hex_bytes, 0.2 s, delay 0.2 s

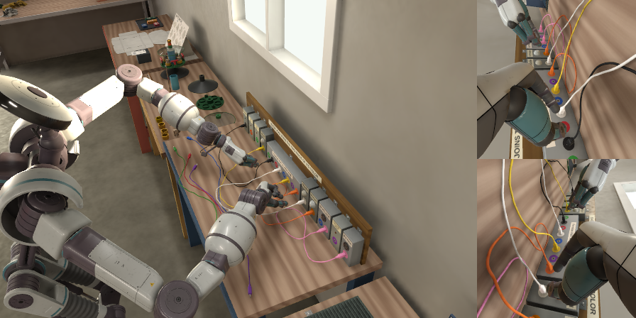R 104 1096 1145, 74 63 25, -29 -3 96, 9, tips 21 37 153, 23 79 155, 8 54 93. L -4 1104 1416, 69 63 37, -50 3 87, 9, tips 22 -37 153, 23 -79 155, 8 -54 93. Base. Camera 1194, -4 61 79, 100 7 0

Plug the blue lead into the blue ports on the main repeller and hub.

85F7E87988B87FE898EB78008008008008008008008008008229987D46A87FC6E7EB5800800800800800800800800800800800800
